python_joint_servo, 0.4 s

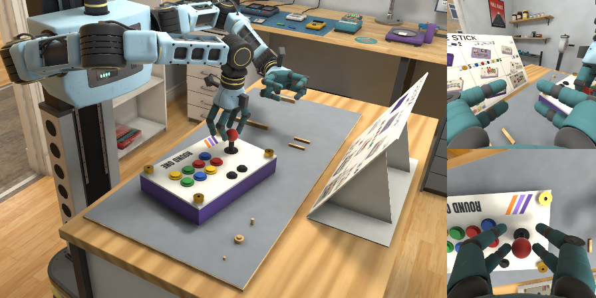R joints 110 -3 -108 68 -60 82 160, 461 73 119, -8 1 -100, 8 100 0, 44, tips 18 -30 131, 19 30 131, -19 26 130, -19 -26 129. L joints 100 93 -118 118 -147 -17 -44, 529 269 178, 78 -63 -7, -63 -78 0, 39, tips 18 28 112, 19 -28 112, -19 -27 112, -19 27 112. Torso joints 653. Base. Camera 1082 -743 679, -52 68 -52, 78 63 3
right.servo_j([1.919, -0.050, -1.886, 1.187, -1.041, 1.437, 2.787])
right.gripper.move(0.044)
right.move_thumb(0.018, -0.030, 0.131)
right.move_index(0.019, 0.030, 0.131)
right.move_middle(-0.019, 0.026, 0.130)
right.move_ring(-0.019, -0.026, 0.129)
left.servo_j([1.754, 1.628, -2.065, 2.068, -2.573, -0.290, -0.764])
left.gripper.move(0.039)
left.move_thumb(0.018, 0.028, 0.112)
left.move_index(0.019, -0.028, 0.112)
left.move_middle(-0.019, -0.027, 0.112)
left.move_ring(-0.019, 0.027, 0.112)
torso.move(0.653)
base.move(0.000, 0.000, 0.000)

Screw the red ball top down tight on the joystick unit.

right.servo_j([1.897, -0.043, -1.855, 1.186, -1.092, 1.487, 2.402])
right.move_middle(-0.019, 0.029, 0.131)
right.move_ring(-0.019, -0.030, 0.131)
left.move_middle(-0.019, -0.028, 0.112)
